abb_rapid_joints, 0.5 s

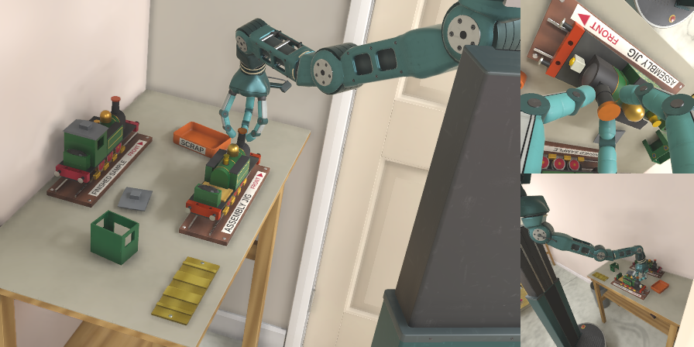R joints -31 51 39 -19 -75 -127, 550 284 140, -26 9 -96, -91 31 28, 29, tips 0 -23 152, 20 12 152, -20 11 152. Torso joints 833. Base. Camera -1016 559 1013, 83 -18 -52, -13 -98 12
MoveAbsJ [-31.4,50.6,39.2,-18.8,-74.9,-127.2], vmax, fine, tool0;
g_MoveTo 29.3;
Set_thumb [0.0,-23.1,152.3];
Set_index [20.1,11.6,152.2];
Set_middle [-19.5,11.3,152.1];
Set_torso [832.7];
Set_base [0.0,0.0,0.0];

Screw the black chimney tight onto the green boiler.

MoveAbsJ [-31.2,49.2,42.1,-6.4,-67.7,-163.5], vmax, fine, tool0;
g_MoveTo 29.8;
Set_thumb [0.0,-23.3,151.8];
Set_index [19.7,11.3,152.6];
Set_middle [-20.0,10.8,152.1];
